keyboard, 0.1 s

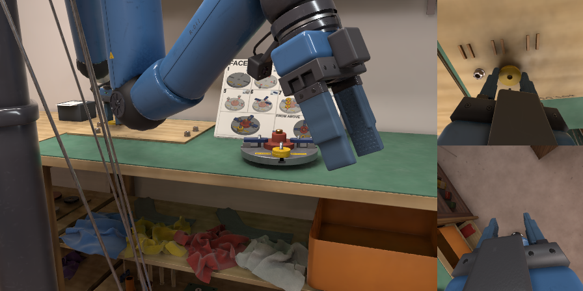R 138 111 395, 33 89 -31, -68 0 -73, 57. L -405 297 1499, 0 100 0, 79 0 -61, 47. Base. Camera 337, 0 26 97, 100 1 0

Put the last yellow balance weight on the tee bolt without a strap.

L> d14 r6 s12 e2 x10
